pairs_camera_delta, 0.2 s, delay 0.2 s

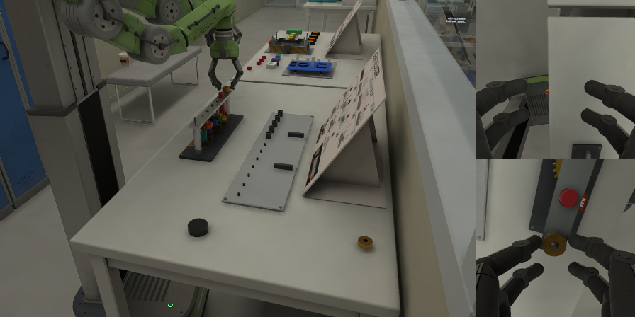R -41 -251 1304, 2 87 49, -100 3 0, 29, tips 19 -22 147, 18 23 147, -18 23 147, -18 -23 146. L -57 -445 1556, 2 87 49, 95 13 -28, 59, tips 18 38 138, 18 -37 138, -18 -38 138, -18 38 138. Base. Camera 544, -3 -87 -49

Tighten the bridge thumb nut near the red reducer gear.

R: position x=-4 y=+3 z=+5 rotation rx=-0.4 ry=-13.7 rz=-7.9 grip=-1 thumb thumb_x=+0 thumb_y=+0 thumb_z=+0 index index_x=+0 index_y=+0 index_z=+0 middle middle_x=+0 middle_y=+0 middle_z=+0 ring ring_x=+0 ring_y=-1 ring_z=+0 | L: position x=+0 y=+0 z=+0 rotation rx=+0.1 ry=+0.0 rz=+0.0 grip=+1 thumb thumb_x=+0 thumb_y=+1 thumb_z=+0 index index_x=+0 index_y=+0 index_z=+0 middle middle_x=+0 middle_y=+0 middle_z=+0 ring ring_x=+0 ring_y=+0 ring_z=+0 | base forward=+0 left=+0 turn_left=+0.0
